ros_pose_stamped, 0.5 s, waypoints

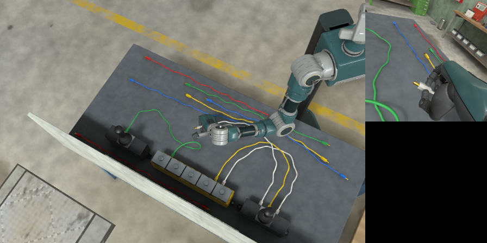R 25 -601 94, -10 -26 -96, -99 8 8, 0, tips 18 36 105, 18 57 107, 6 45 62, -10 42 56, -22 42 51. Base. Camera 666 -712 1760, -39 2 -92, 25 96 -9
pose: {position: {x: 0.0250, y: -0.6014, z: 0.0936}, orientation: {x: 0.677, y: -0.722, z: 0.060, w: 0.127}}
gripper: {position: 0.0002}
thumb: {thumb_x: 0.0182, thumb_y: 0.0363, thumb_z: 0.1053}
index: {index_x: 0.0185, index_y: 0.0574, index_z: 0.1072}
middle: {middle_x: 0.0063, middle_y: 0.0454, middle_z: 0.0623}
ring: {ring_x: -0.0103, ring_y: 0.0420, ring_z: 0.0558}
little: {little_x: -0.0219, little_y: 0.0417, little_z: 0.0508}
base: {forward: 0.0000, left: 0.0000, turn_left: 0.000}

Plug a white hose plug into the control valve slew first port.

pose: {position: {x: 0.2030, y: -0.5156, z: 0.0935}, orientation: {x: 0.833, y: -0.532, z: 0.066, w: 0.138}}
gripper: {position: 0.0000}
thumb: {thumb_x: 0.0208, thumb_y: 0.0569, thumb_z: 0.0921}
index: {index_x: 0.0233, index_y: 0.0365, index_z: 0.0927}
middle: {middle_x: 0.0063, middle_y: 0.0454, middle_z: 0.0622}
ring: {ring_x: -0.0100, ring_y: 0.0419, ring_z: 0.0559}
little: {little_x: -0.0215, little_y: 0.0417, little_z: 0.0507}
base: {forward: -0.0001, left: 0.0002, turn_left: 0.000}
